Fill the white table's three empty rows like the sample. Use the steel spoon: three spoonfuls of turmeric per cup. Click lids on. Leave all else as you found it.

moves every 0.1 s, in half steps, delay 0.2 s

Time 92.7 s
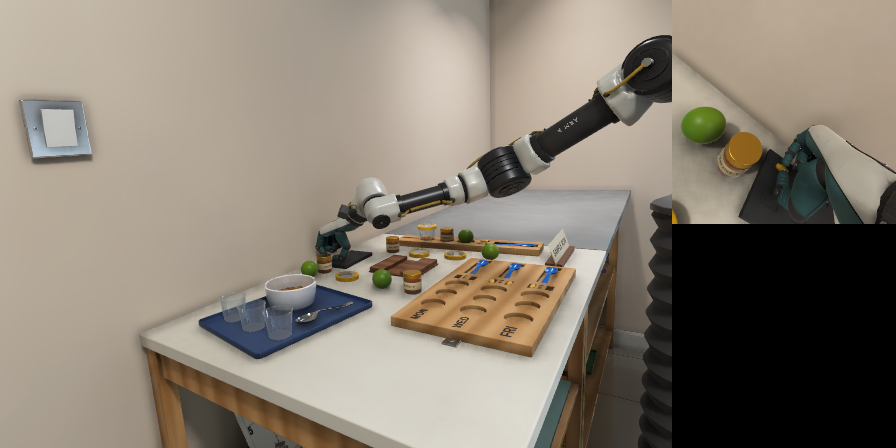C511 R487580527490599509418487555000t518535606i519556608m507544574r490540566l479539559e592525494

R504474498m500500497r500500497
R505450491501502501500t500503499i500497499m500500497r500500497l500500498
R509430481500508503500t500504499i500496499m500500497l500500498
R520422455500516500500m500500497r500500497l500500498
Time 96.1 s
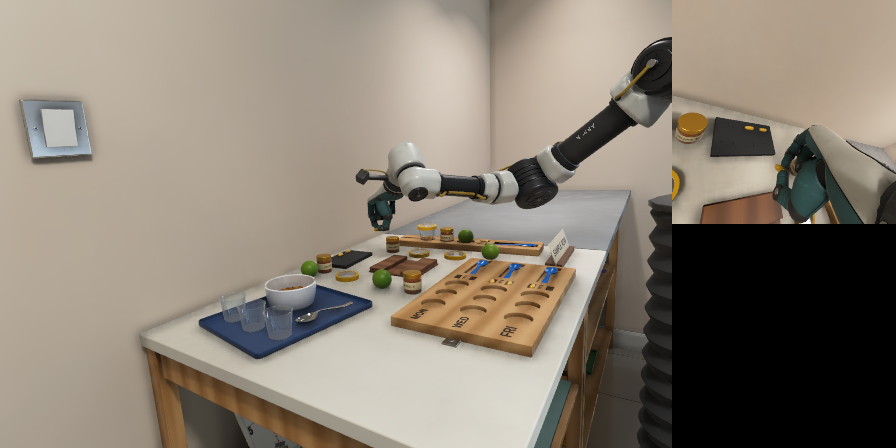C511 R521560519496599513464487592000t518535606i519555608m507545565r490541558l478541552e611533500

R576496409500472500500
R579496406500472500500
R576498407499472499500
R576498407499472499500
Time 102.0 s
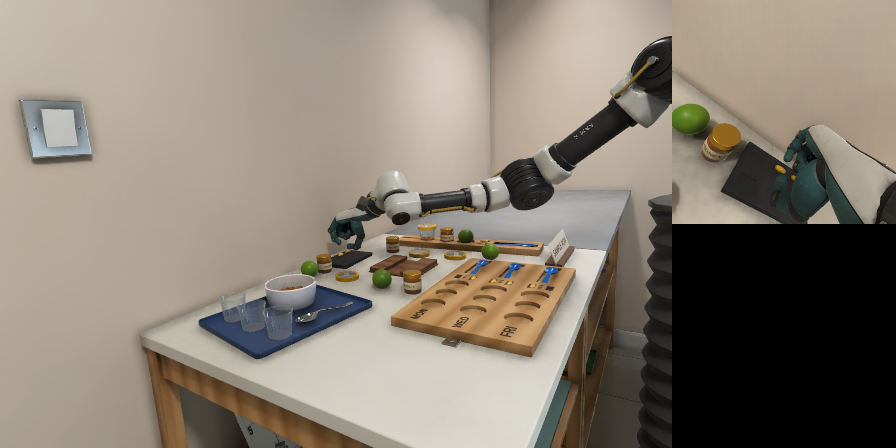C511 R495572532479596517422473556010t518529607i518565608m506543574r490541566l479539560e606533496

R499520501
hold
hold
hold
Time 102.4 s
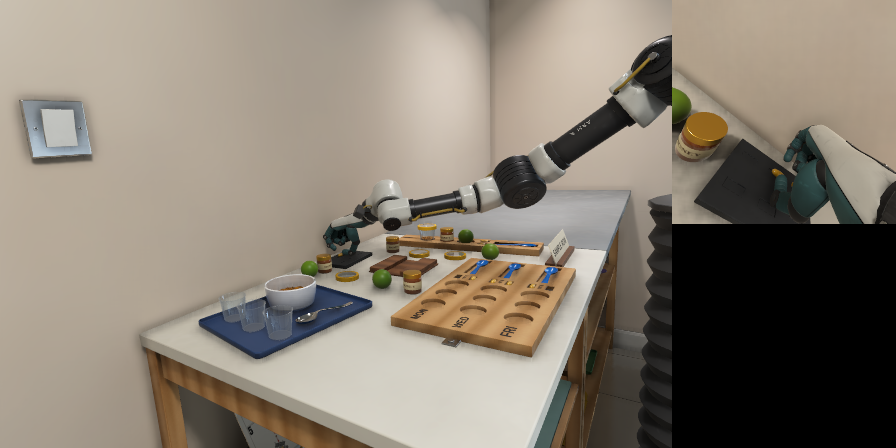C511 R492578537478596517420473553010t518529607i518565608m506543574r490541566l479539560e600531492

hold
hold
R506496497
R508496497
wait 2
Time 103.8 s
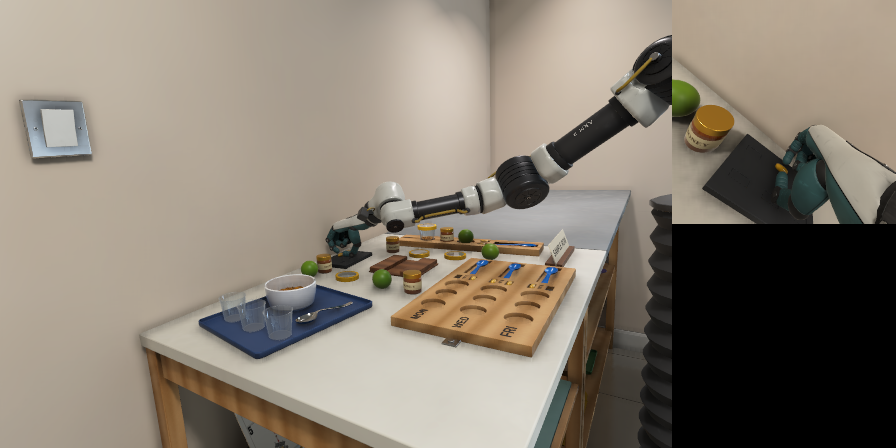C511 R494579536478596516418473551003t518533607i518560608m507543574r490541566l479539560e601531492

Rt500503500i501495500
Rt500499499i500499499
Rt500501498i500497497m500500498r500500499l500500499
Rt500502498i500496497m500500497r500500497l500500497
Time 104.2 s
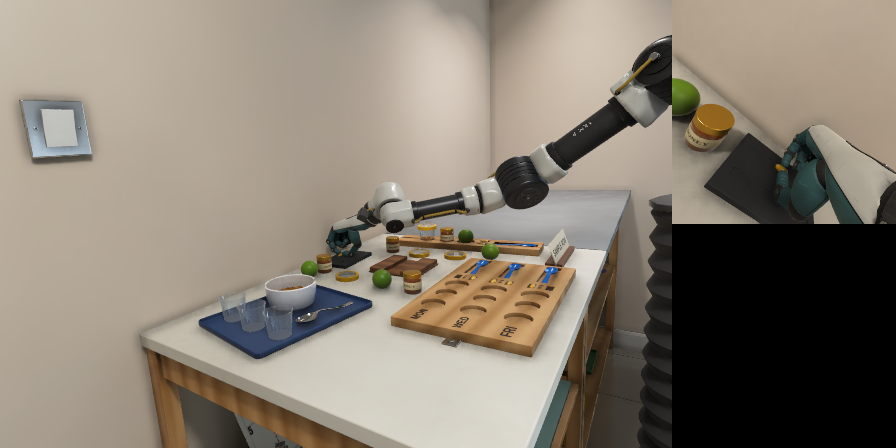C511 R494579536478596516418473551000t518535607i519555609m507543574r490541566l479539560e601531492

R504500498t500503499m500500497
R504492498m500500497r500500497l501500497
R507482495m500500497r500500497l501501498
R520472478m500500497l501501498
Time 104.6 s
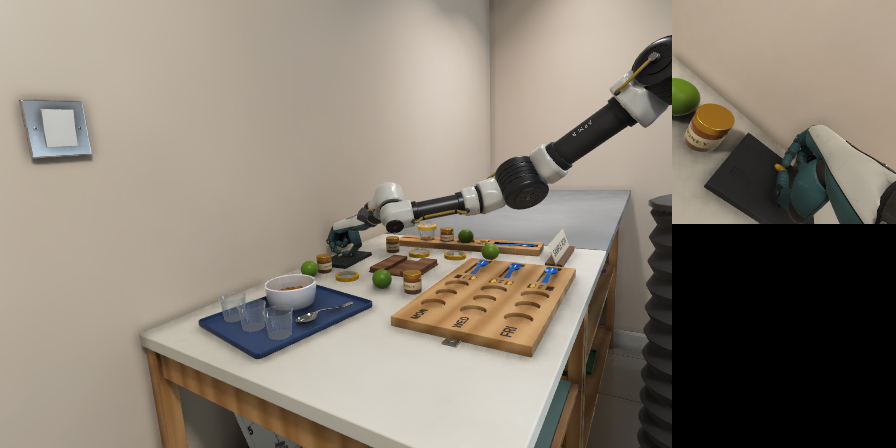C511 R494579536478596516418473551000t518535606i519555608m507544572r490540563l479539557e601531492

R539466457500502500500m500500497r500500497l500500498
R560472435500504500500
R572480422500504500500m500500497r500501497l500500498
R576490415500504500500
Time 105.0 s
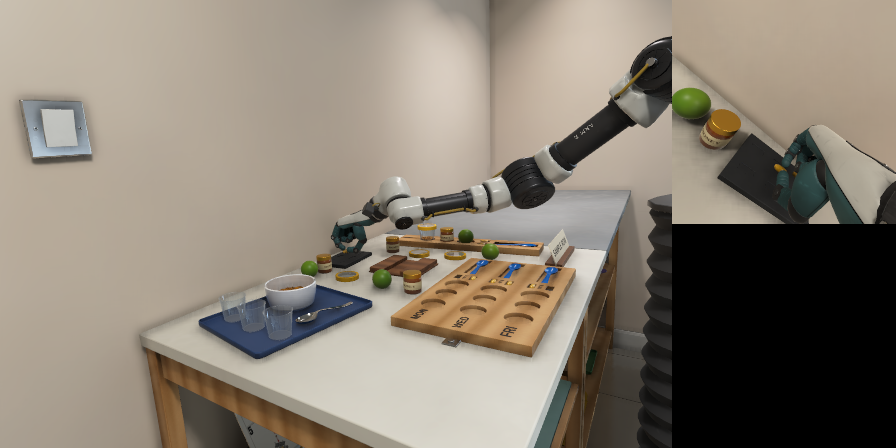C511 R498575531478596517419473551000t518535606i519555608m507544568r490540560l479540554e608533498

R576492412500504500500t501504498i501496498m500501498l500501499
R576496412499506499500
R576498412
R576498415499504499500
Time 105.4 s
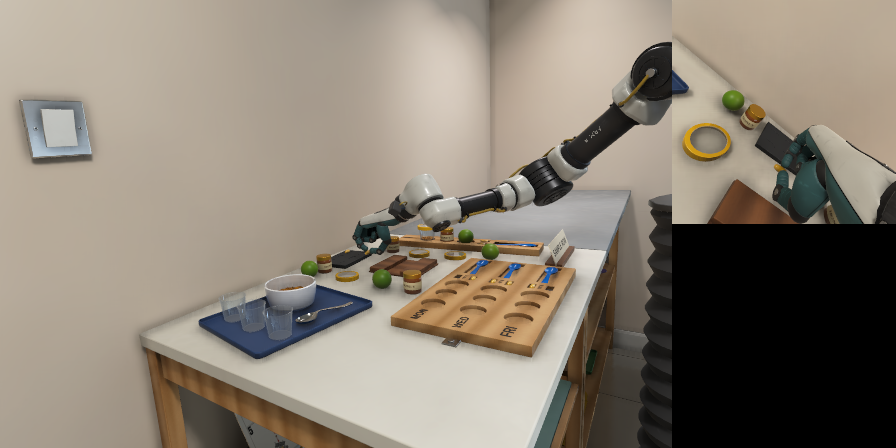C511 R513573514478596518420472554000t518535606i519554608m507544565r490541558l479541553e622534507

R575498417500504500500
R579498415500504500500
R580498419500504500500
R585498426
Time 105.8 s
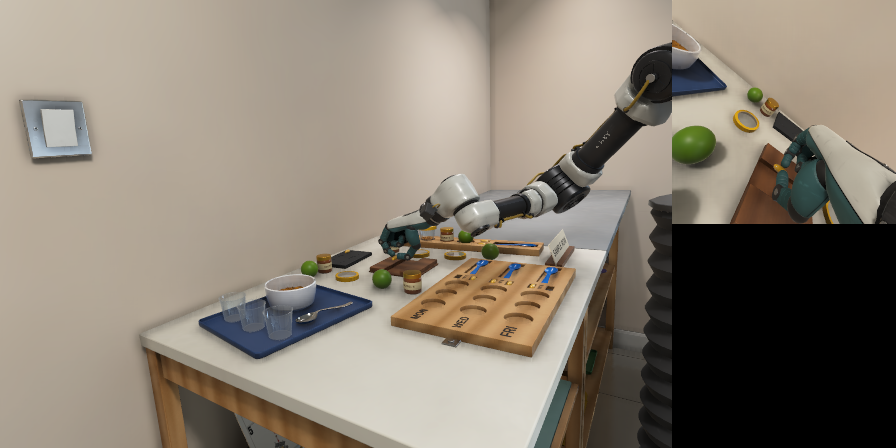C511 R529573497479596518422472556000t518535606i519554608m507545565r490541558l478541553e632538506

R589498430500502497500
R592498433
R585500435
R560508438500502500500
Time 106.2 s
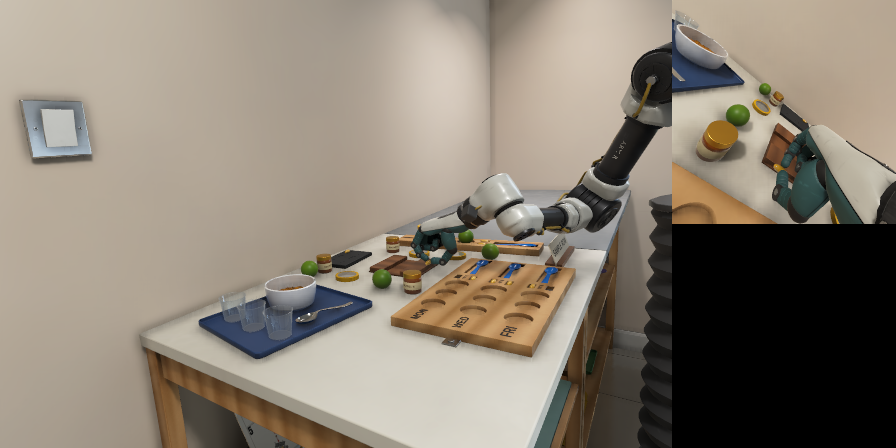C511 R546573482479596519423472558000t518535606i519554608m507545565r490541558l478541553e644549496

R531516446
R510512466
hold
hold
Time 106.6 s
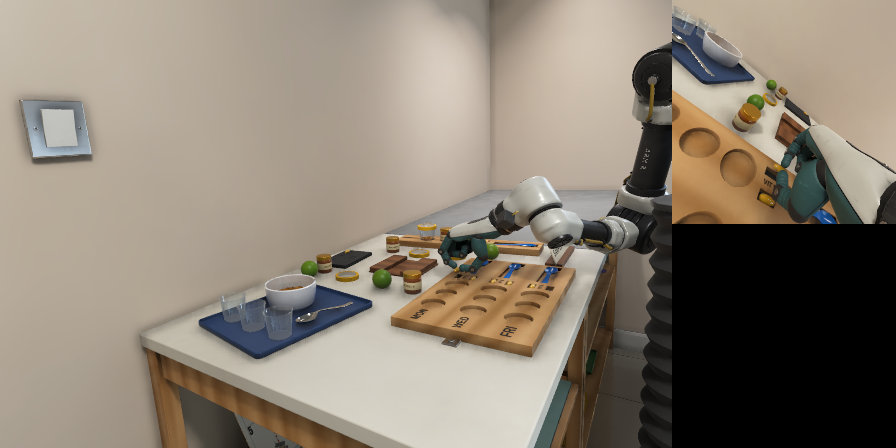C511 R557575470479596519424472558000t518535606i519554608m507545565r490541558l478541553e656559477

R499498499
hold
R499504499500498500500
R497512506500496500500
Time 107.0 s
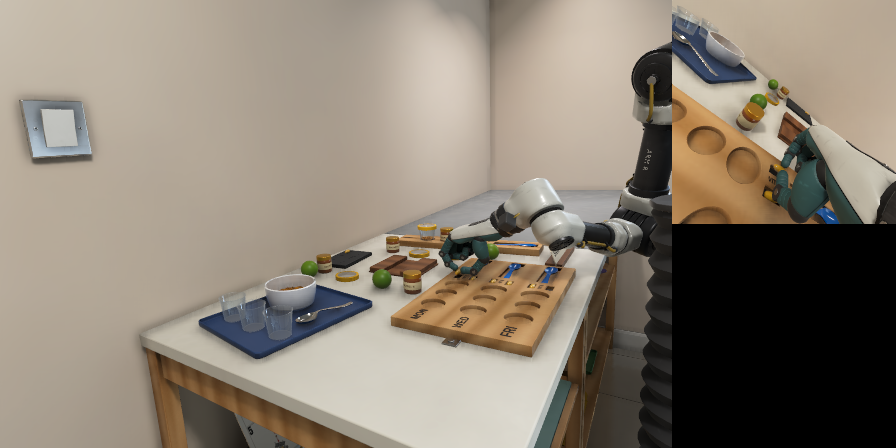C511 R557576470480596519424472558000t518535606i519554608m507545565r490541558l478541553e657560474

R497516509500494500500
hold
hold
hold
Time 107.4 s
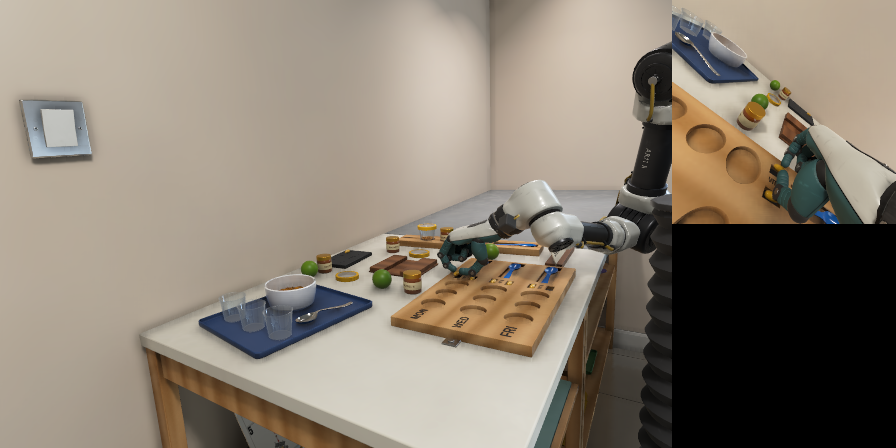C511 R556577471479596518422472556000t518535606i519555608m507545565r490541558l478541553e657559477

R500502500
R500494500
R500492500
Rt499503500r500501500
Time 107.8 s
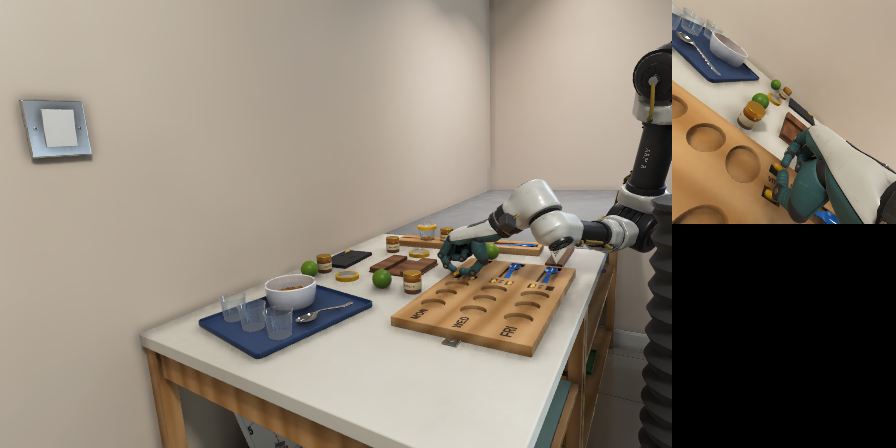C511 R556577471480596517422473556000t518535606i519555608m507545565r490541558l478541553e657559478

Rt499502499i500497498m500500501
Rm500500502r500500501l500500501
R500496497r500500502
R500500497m500499502l500499502
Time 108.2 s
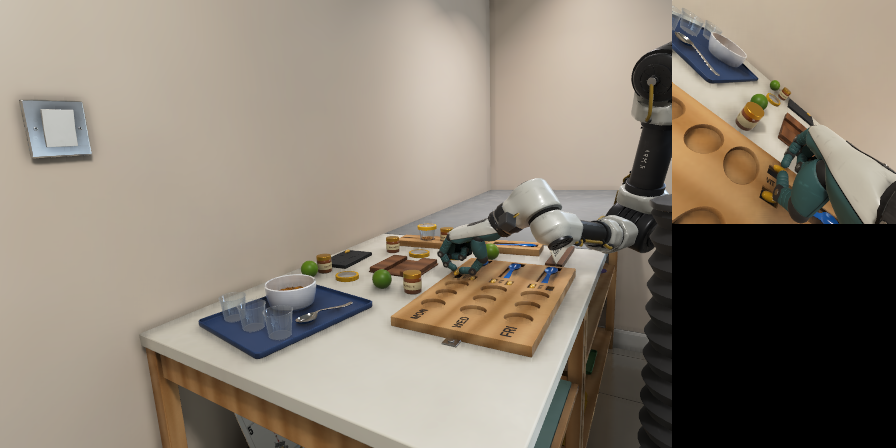C511 R556576471479596518422472556000t517534607i519554608m507545565r490542558l478541553e657559478

R501508499500496500500
R503512500
hold
R500502497
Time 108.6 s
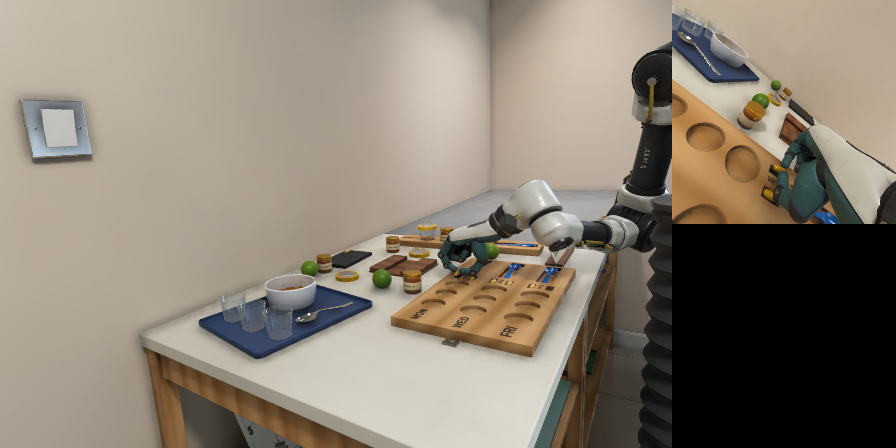C511 R556577471479596518421472555000t517535606i519554608m507543567r490542560l478540555e658558479

R500502497
Rt501502499
hold
Rt500501500i500499500
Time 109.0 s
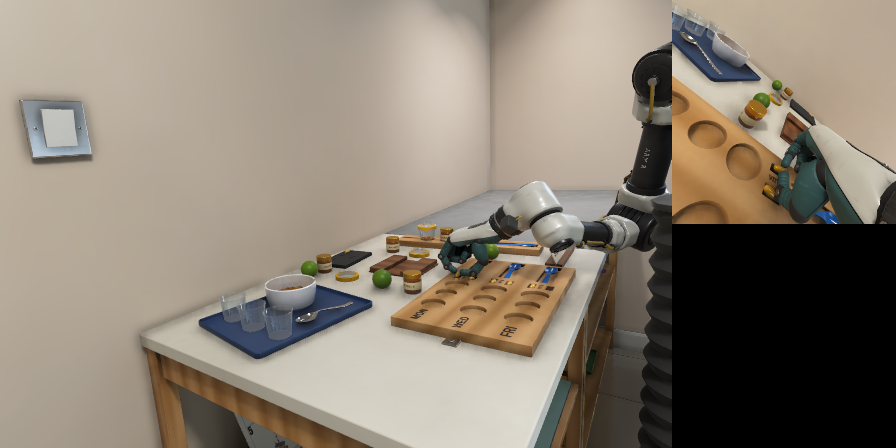C511 R556577471479596517421473555000t517535606i519555608m507543567r490542560l478540555e658558479

Rt500499500i500501500
Rt500496500i500503500
Rt500495500i499505499
Ri499504500
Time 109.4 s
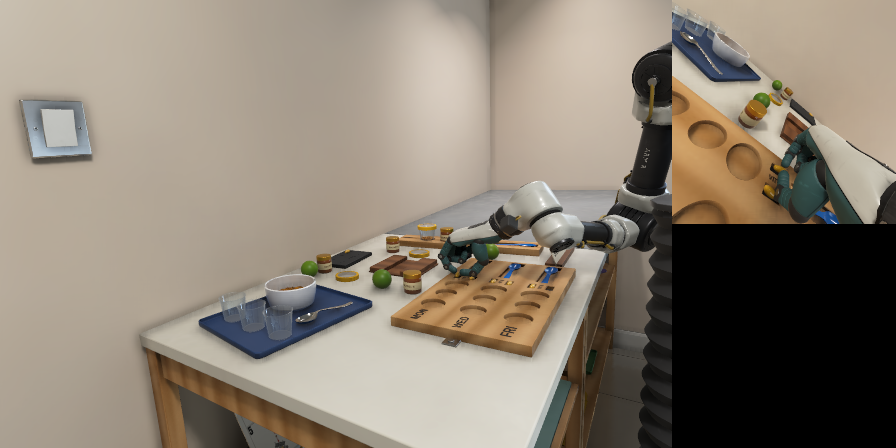C511 R556577471479596517421473555000t517535606i519555608m507543568r490542560l478540555e658558479

Rt500494501
hold
R500500503t499492502i499505500m500500502r500499502l500500501
R489486512t499491503m500500504r500498503l500500502
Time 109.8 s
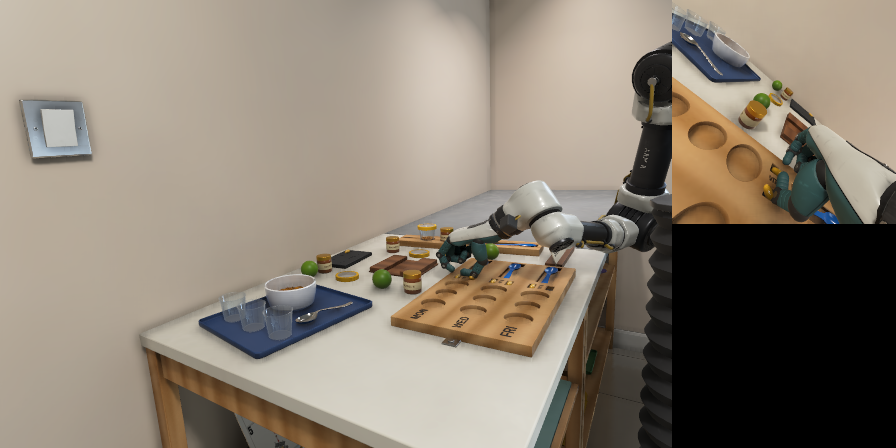C511 R556577471479596517421473555004t517533604i518560608m507543568r490542560l478540555e658558479

R471474525499500499500t499491503m500500505r500498503
R442474545497498497500i500501500r500499503l500500502
R419484564496498496500t500503500m499500503
R407492574495500493500t501506499r500500502l501500502
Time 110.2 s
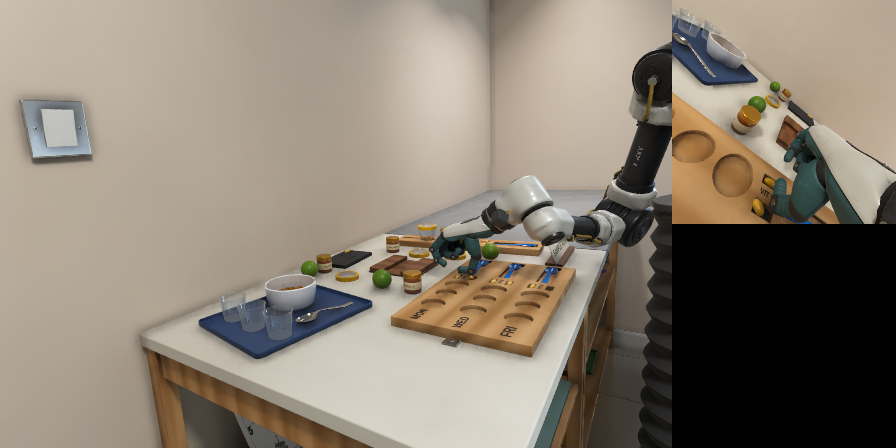C511 R552574475480597516421474555015t517524607i517564608m507543572r490540563l478540556e654556484

R405494576495502493500r500500502l501499502
R408494573494502495500l501500501
R408494573494500495500l500500501
R411494576496500496500l500500501
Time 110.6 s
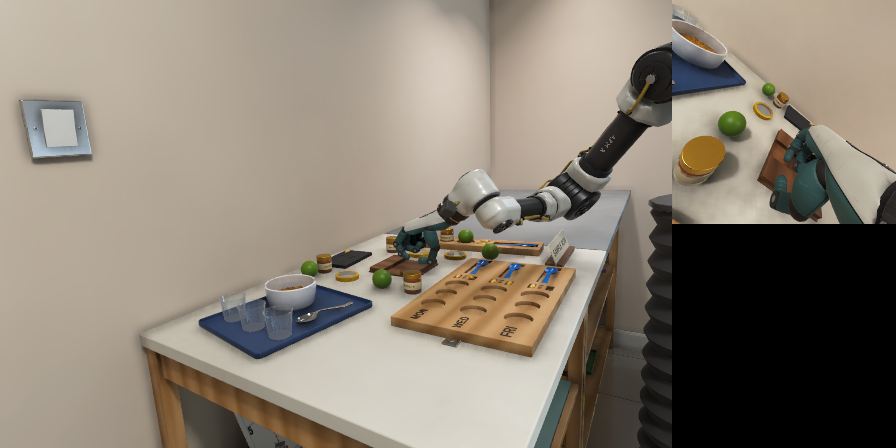C511 R534574490484598513420480556010t517529607i518565608m506543574r490540566l479539559e636542503

R414494581496500496500
R426496589497500497500
R437496597499500499500
R450498604
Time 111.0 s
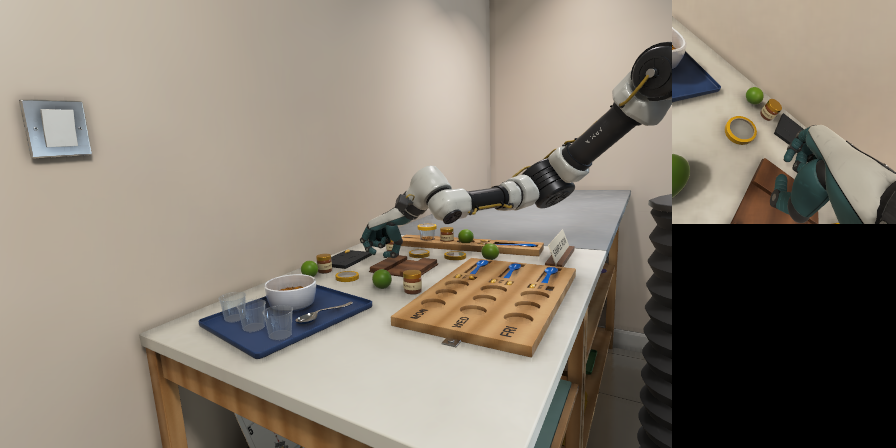C511 R516573506488599509419486557010t518530606i518565608m506543574r490540566l479539560e623535506

R459498609
R463500613
R466504607
R473516584
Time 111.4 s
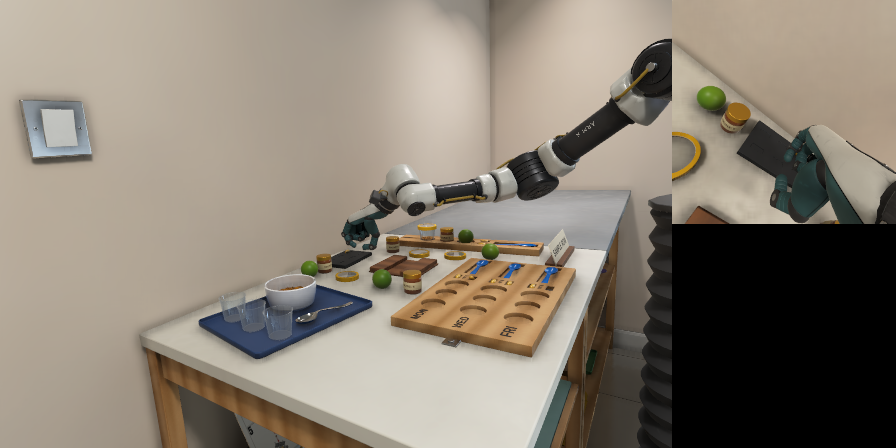C511 R506573529489599508419487557010t518529606i518565608m506543574r490540566l479539560e614529506

R481528559
R491524527
hold
hold
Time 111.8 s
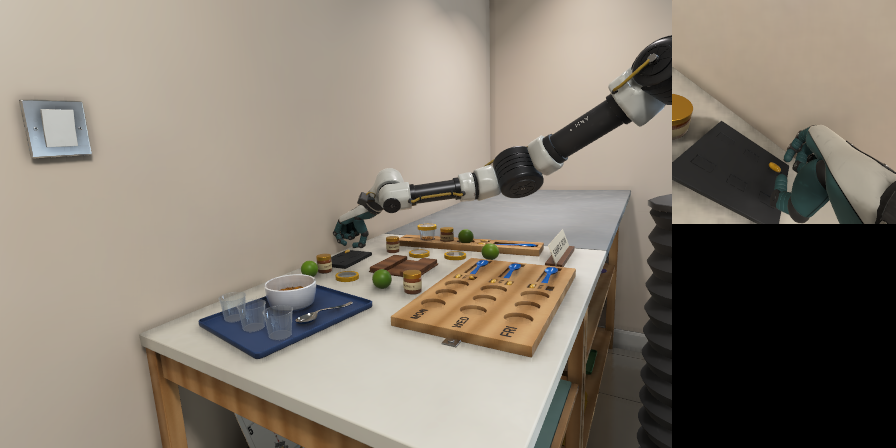C511 R500577546489599508419487557010t518529606i518565608m506543574r490540566l479539560e603526500

hold
hold
hold
R497506492500496500500
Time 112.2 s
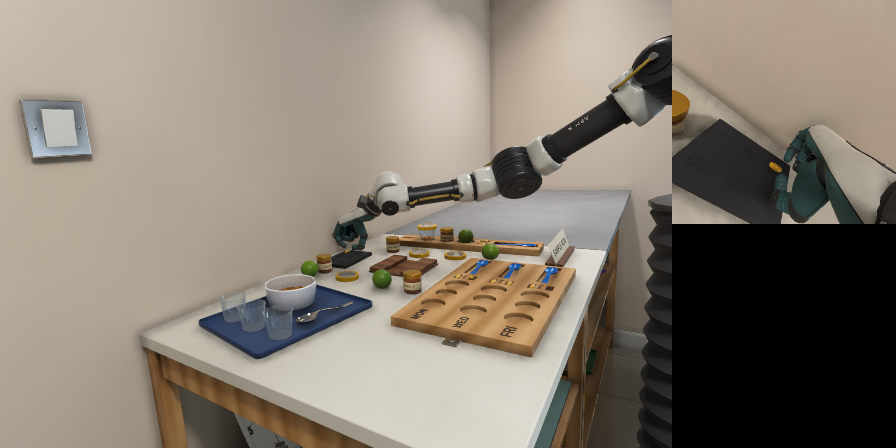C511 R500578546489599508419486557010t518529606i518565608m506543574r490540566l479539560e601526498

R494514486501494499500t500505500i501495500
R495512487501494499500
Ri500495500
R503500497i500495500
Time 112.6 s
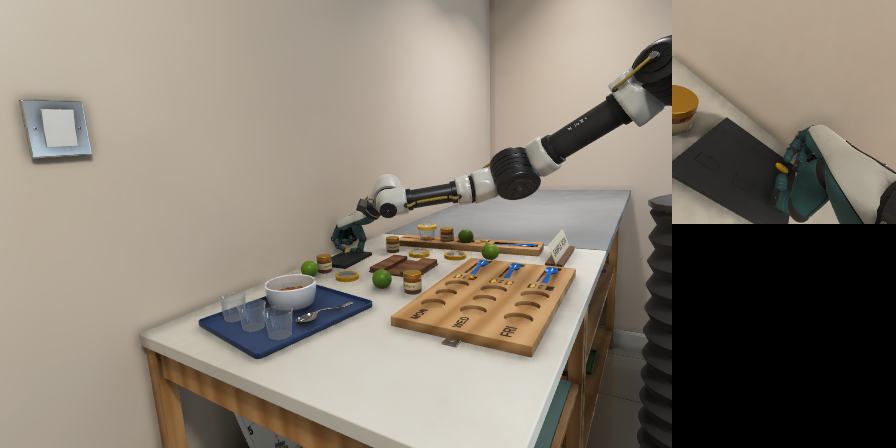C511 R499580544489599509417486555006t517532606i518562608m506543574r490540566l479539560e599526496

Ri500495500
Rt500501501i501494500
Rt500502500i501494499
Rt500500499i500498499
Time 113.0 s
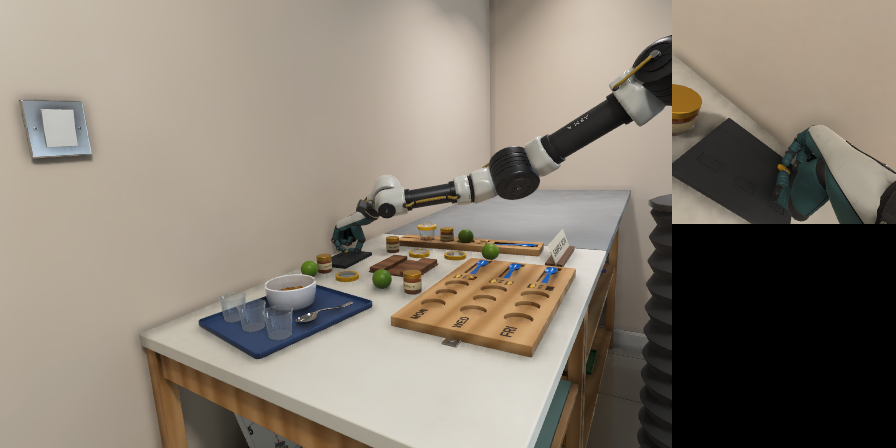C511 R498580544489599509417486554000t517535606i518557608m506543574r490540566l479539560e598526495

Rt501502498i501497497m500500497r500500498l500500497
Rr500500497l501500497
R506496497t501504499i501496498m500500497
R506486497m500500497r500500497l501501498
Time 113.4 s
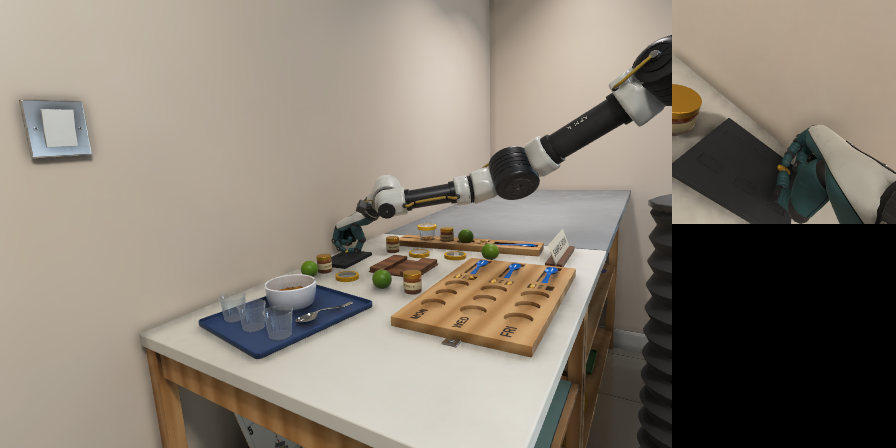C511 R498580544489599509417486554000t517535605i519555608m506543572r490540565l479539558e598526495

R506472497
R509452484500490500500m501500497r500500497l500500498
R514438467500480500500m501500497r500500497l500500498
R519442447500468500500
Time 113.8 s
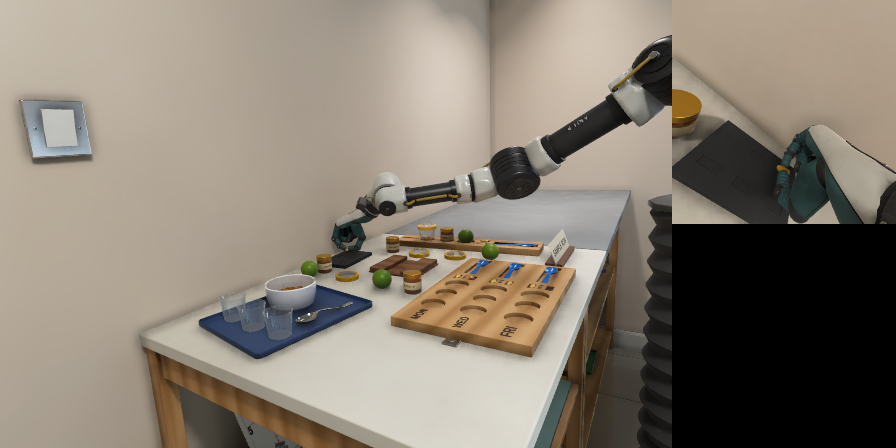C511 R498578544489599508417486554000t518535606i519555608m506543569r491540562l479540556e599526496

R522456436499462501500m500501497r499501498l500501498
R523472431499458501500
R523480431500456500500
R522486433499458499500r500501499
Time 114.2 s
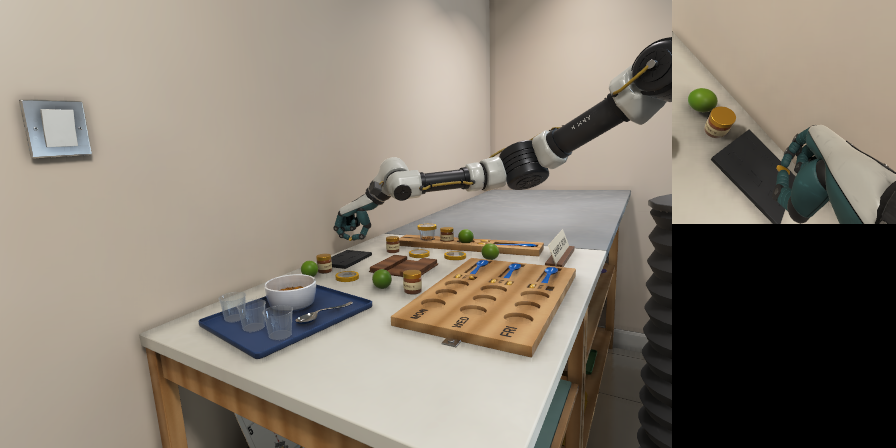C511 R502568531487599506406486530000t518535606i519555608m507544565r490540559l479541553e612521511

R521488430499458499500
R520492431497458500500
R522494433499458501500
R523494434500458500500r500502499l500500499
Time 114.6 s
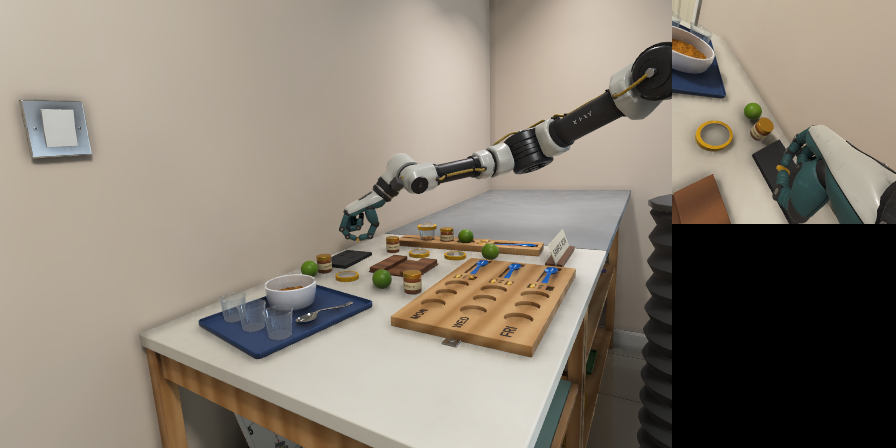C511 R505566519486599502401486505000t518535606i519555608m507544565r490541558l479541553e617515517

R523494434500458500500
R523496434499458499500
R524496435499458499500
R527496438500460500500
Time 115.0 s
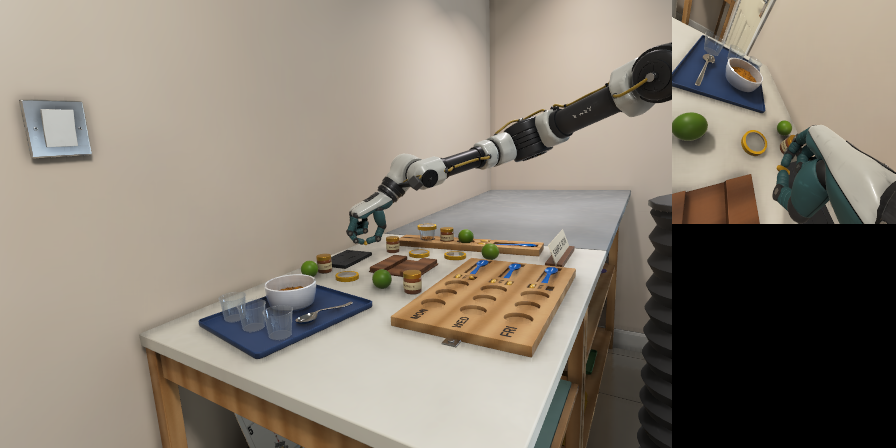C511 R509566506486599498404486476000t518535606i519555608m507544565r490543557l478541552e618507521

R529494439500460500500
R532496442500458500500
R532494442499458499500
R535496445499458499500
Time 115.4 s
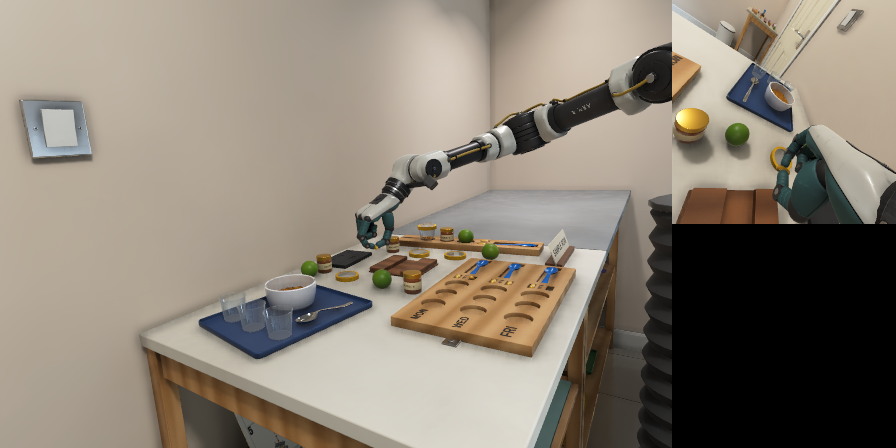C511 R515566492488599494417486446000t518535606i519555608m507544565r490543557l478541552e617503522

R536496443499460501500
R539496446499458501500
R539496449500458500500
R542496449500458500500
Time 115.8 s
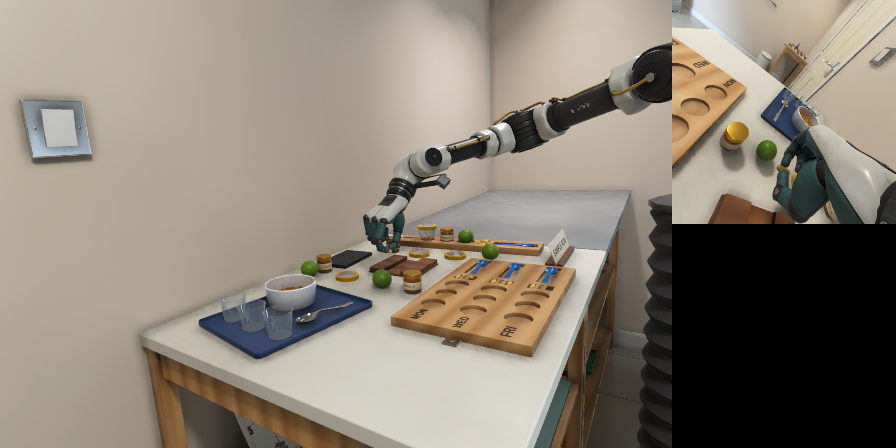C511 R521566482489599490433486427000t518535606i519555608m507544565r490543557l478541552e617502522

R543496450500460500500
R544498453501460499500
R546498453500458497500
R546498453499458499500
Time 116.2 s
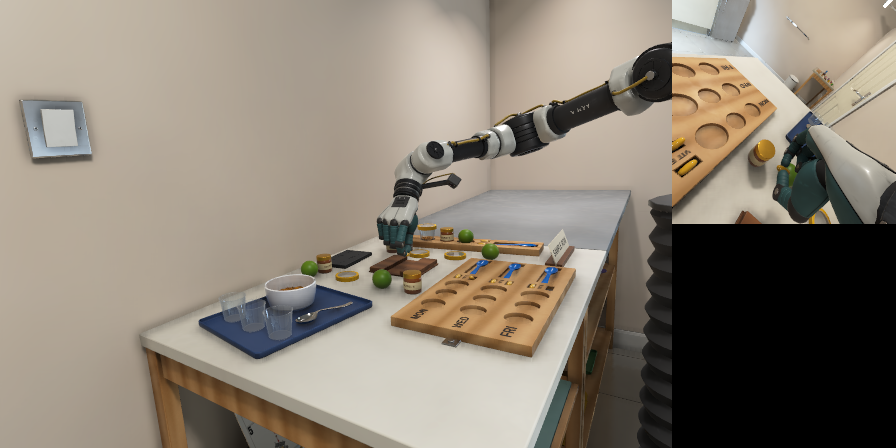C511 R529566472492599488457486411000t518535606i519555608m507544565r490543557l478541552e616504521

R548496454500458500500
R549496456500458500500
R551496457500458500500
R551496457500460500500
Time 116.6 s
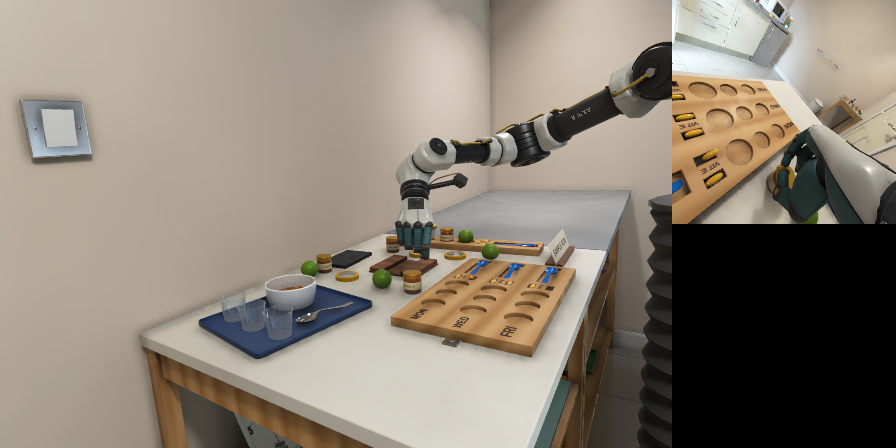C511 R538566462496599486485486402000t518535606i519555608m507544565r490543557l478541552e616511519

R554496457500460500500
R555498461501460499500
R559498462501458499500
R562498462500458500500
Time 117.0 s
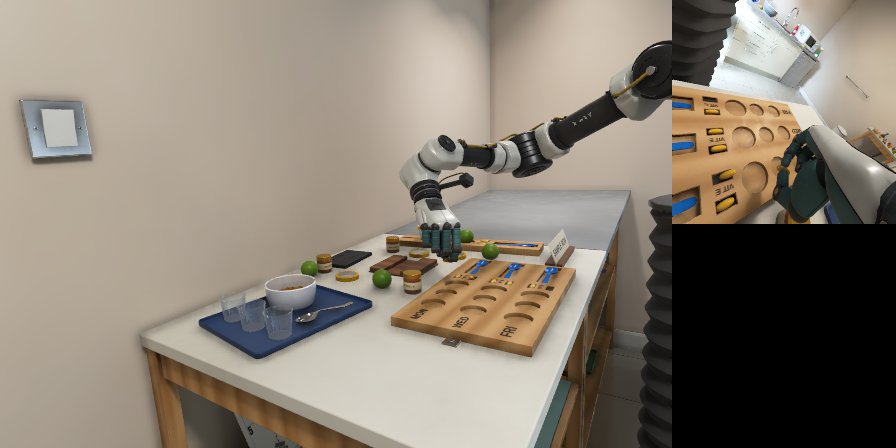C511 R549566454500599486514486402000t518535606i519555608m507544565r490543557l478541552e615517515

R565496465500460500500
R572496469500458497500
R578498474500458497500
R587500477500460500500
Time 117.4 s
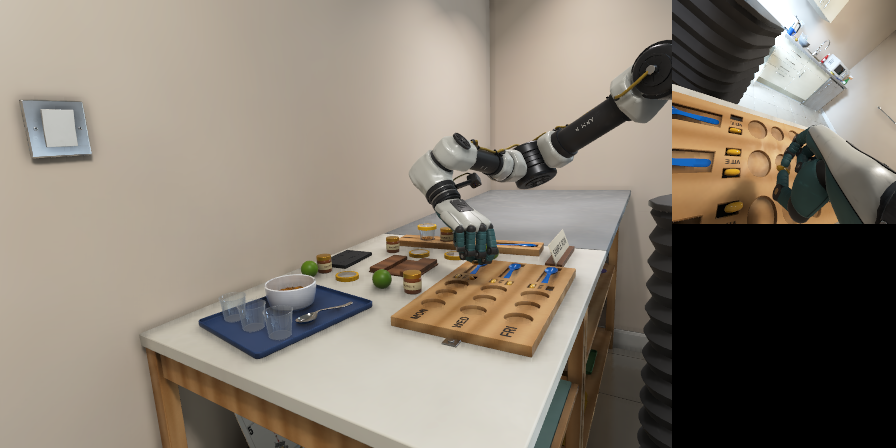C511 R562566447504599487542487410000t518535606i519555608m507544565r490543557l478541552e616523511

R594502481500460500500
R597512484500460500500
R593526485501460499500
R572542487501470499500t501504498i500497499
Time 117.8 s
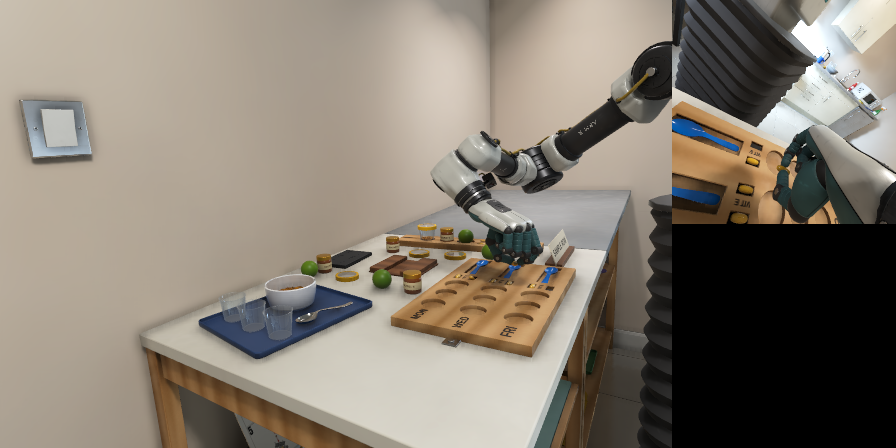C511 R580566442508599489566486426000t518535606i519555608m507544565r490543557l478541552e619526511

R545548490500482497500
R521532495500492500500
R507512498500496500500
hold
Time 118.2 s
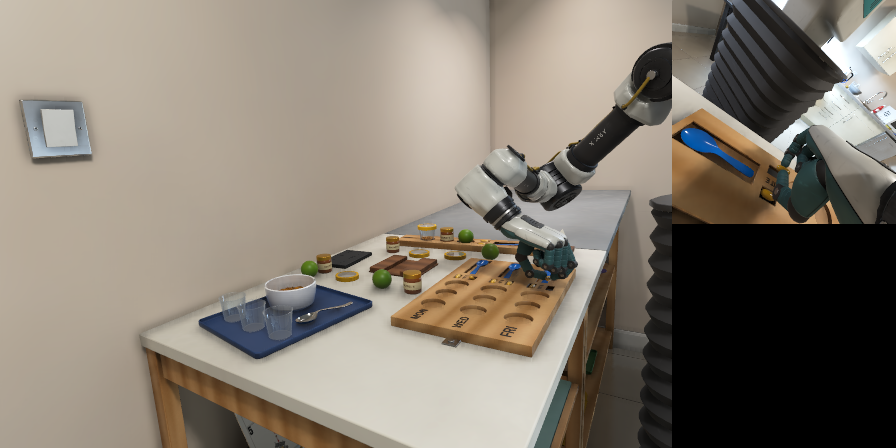C511 R593575440511599490578486439000t518535606i519555608m507544565r490543557l478541552e627537506

hold
hold
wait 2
R497498497
hold
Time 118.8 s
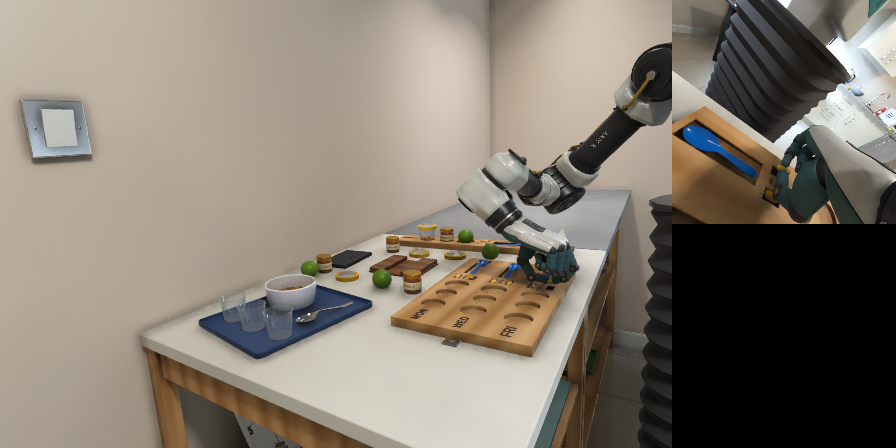C511 R593576441510599491579486440000t518535606i519555608m507544565r490543557l478541552e628538505

hold
hold
R500508497500506500500
R500516497500510500500
R500512497500508500500
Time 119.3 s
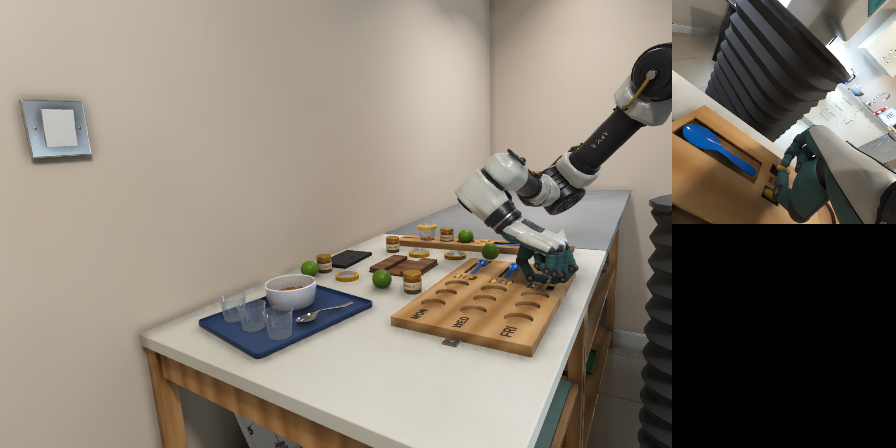C511 R592576440510599491579486440000t518535606i519555608m507544565r490543557l478541552e628539504

hold
hold
Rt500503499i500498499
Rt500501500i500499500
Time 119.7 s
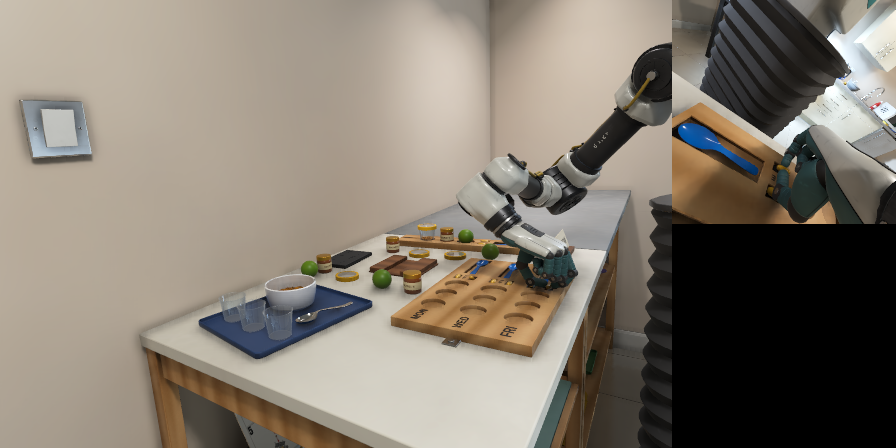C511 R592578440510599490576486436000t518535606i519555608m507544565r490543557l478541552e629539505

Rt500499500i500501500
Rt500496500i500503500
Rt500495500i500505500
hold
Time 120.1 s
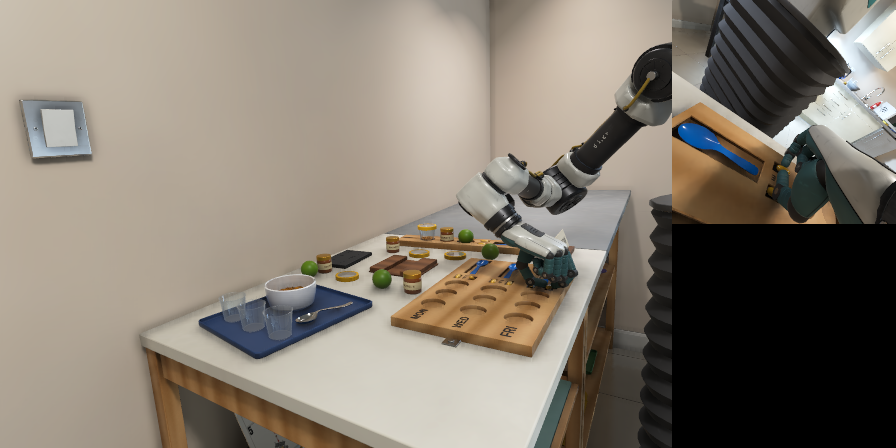C511 R592578440510599490576486436000t518535606i519555609m507544565r490543557l478541552e629539505

R500502500t500496501
Rt500496502
R497500500501502499500t500495502
R492488500501510499500
